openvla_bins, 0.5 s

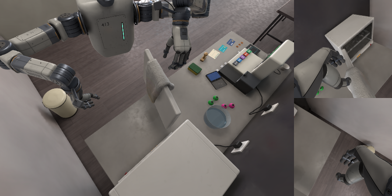R -248 14 667, 48 5 88, -70 63 34, 32, tips 15 23 125, 21 70 125, 4 71 126, -13 71 122, -27 73 109. L 90 -156 598, -30 51 81, -36 -84 40, 48, tips 15 -15 125, 21 -78 125, 4 -78 125, -12 -78 122, -27 -80 109. Camera 929, 5 -44 -89

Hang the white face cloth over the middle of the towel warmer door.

128 128 128 128 128 128 85 128 128 128 128 128 128 128 128 128 128 128 128 128 128 128 215 104 140 128 128 128 126 128 128 128 128 128 128 128 128 128 128 128 128 128 128 128
